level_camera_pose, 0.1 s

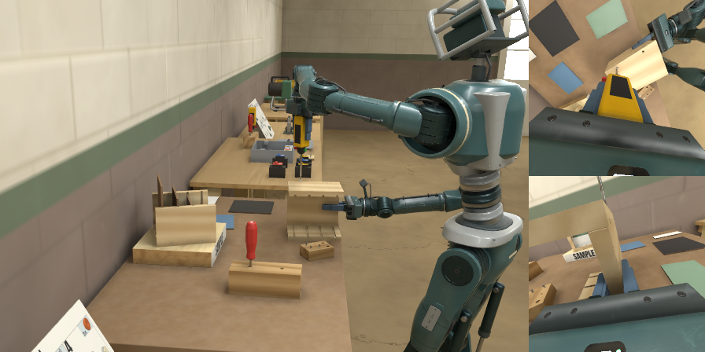R 223 589 1837, -100 -1 1, 1 0 100, 18. L 133 339 1839, 1 100 1, 70 0 -71, 42. Base. Camera 680, 0 25 97, 100 -1 0
R556647709400499501501500600018 L533585710501600501570500429042 B500500500

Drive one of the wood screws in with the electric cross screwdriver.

R556647709400499501501501600000 L533588710500600500570500429032
